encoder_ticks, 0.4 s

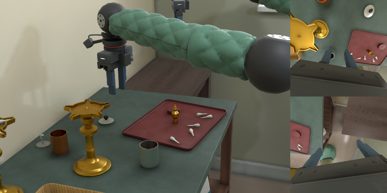R joints 111 74 -96 110 -80 101 -143, 665 -496 1079, 0 0 -100, 0 -100 0, 110. L joints 100 27 -93 79 -82 93 16, 908 84 1032, 1 -1 -100, -58 -81 0, 38. Torso joints 575. Camera 839 1219 1457, -1 -93 -37, -100 3 -4
3314,2895,958,3302,1140,3203,415,110,3190,2360,991,2952,1119,3102,2233,38,575

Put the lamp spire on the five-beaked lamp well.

3315,2894,958,3301,1140,3204,416,110,3191,2345,967,3088,1128,3057,2633,38,574
